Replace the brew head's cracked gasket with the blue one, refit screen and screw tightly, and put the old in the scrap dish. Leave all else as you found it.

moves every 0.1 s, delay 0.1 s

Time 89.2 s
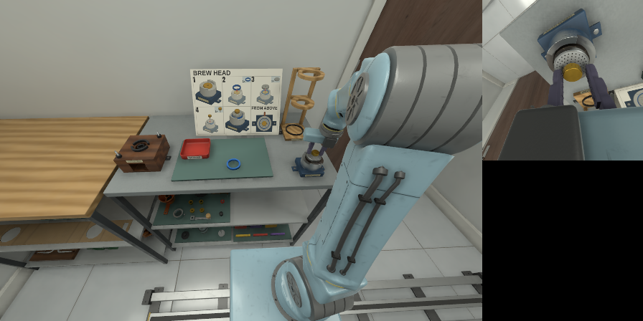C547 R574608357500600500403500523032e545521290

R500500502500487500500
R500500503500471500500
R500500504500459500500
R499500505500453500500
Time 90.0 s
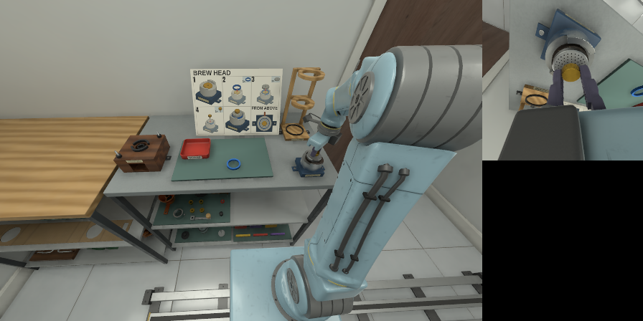C547 R573607360499600500431500428024e547522291

R496500502500446499500
R496500501501447499500
R496500500501446500500
R496500499501446500500
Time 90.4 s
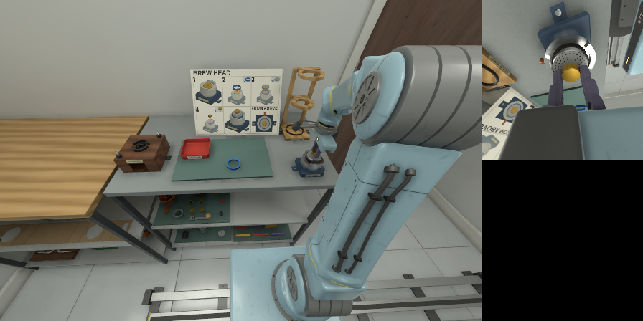C547 R571607361500600499504499400024e548522291

R497500498501446500500
R497500497501447500500
R498500497501448500500
R498500496502448500500
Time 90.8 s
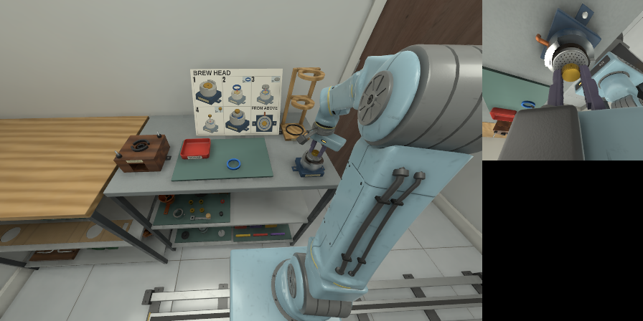C547 R569607360500600499567499426024e549521290

R499500496502449500500
R500500496501449500500
R501500496501450500500
R502500496501451500500
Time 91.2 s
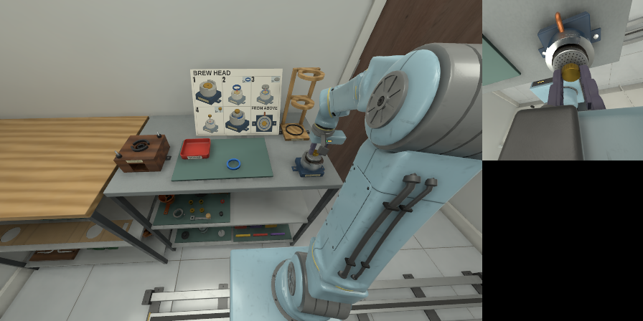C547 R568607358500600499600500503024e550521287

R503500496501451500500
R503500496501451500500
R504500497501450500500
R505500498501451500500
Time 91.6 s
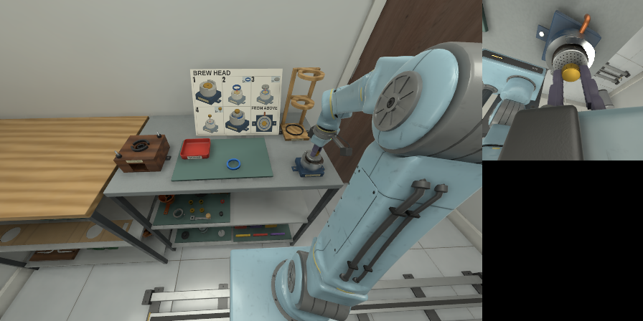C547 R569607356500600500572500570024e550520285

R505500498501452500500
R505500499501451500500
R505500500501451500500
R505500500500454500500
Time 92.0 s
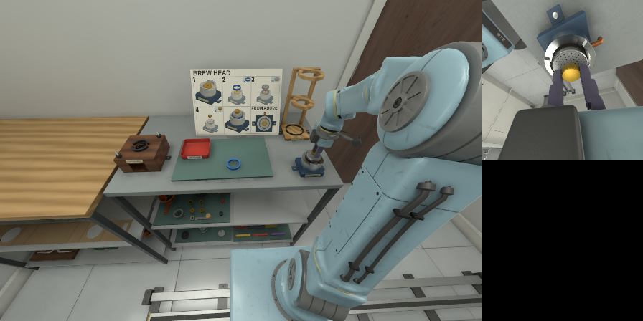C547 R571607355500600500507500600024e552520284

R504500501500459500500
R503500501500470500500
R502500501500485500500
hold
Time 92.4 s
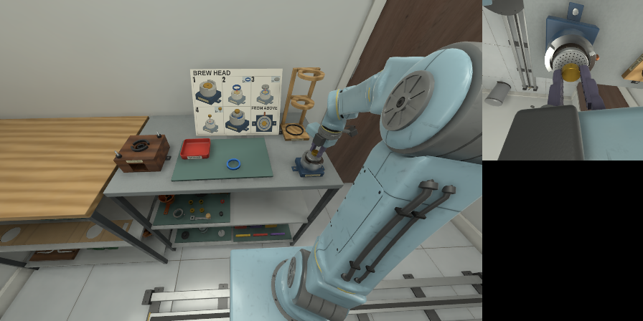C547 R572607355500600500456500590024e553520285

hold
hold
R499500498500515500510
R498500496500530500508
R496500497500539500500
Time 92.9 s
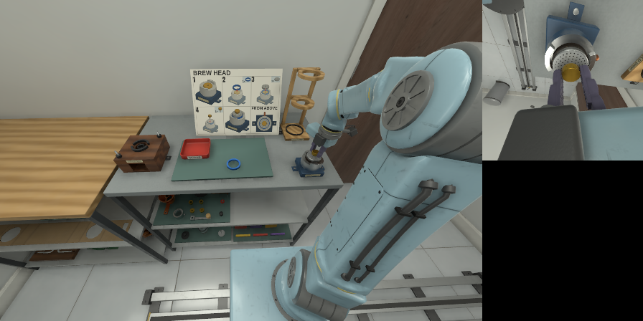C547 R572607355500600500463500593026e553520284

R494501499500545500500
R493501500500547500500
R493500501500547500500
R494499503499547500500
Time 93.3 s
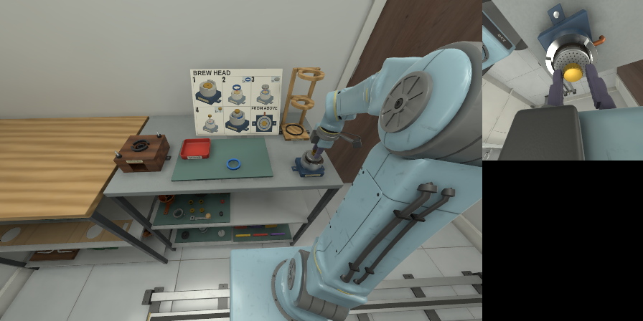C547 R570608354500600500526500597032e551520284

R495500504499548500500
R496500505500549500500
R497500505500549500500
R497500506499550500500
